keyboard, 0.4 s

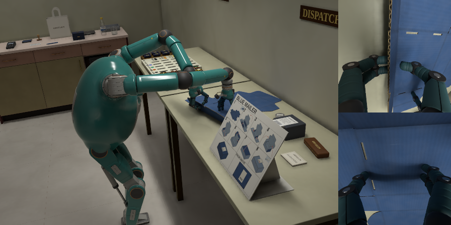R 269 861 1838, 1 100 1, -48 0 88, 114, tips 0 -66 145, 12 65 146, -12 65 147. L 120 838 1895, 24 96 13, 84 -28 47, 17, tips 0 19 129, 12 -16 130, -12 -16 130. Base. Camera 879, -4 41 91, 100 9 0

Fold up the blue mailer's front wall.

R> d2 r30 w3 x1 index 0 4 -1 L> d1 w1 x6 thumb 0 -6 0 index 0 -1 1 middle 0 -1 1
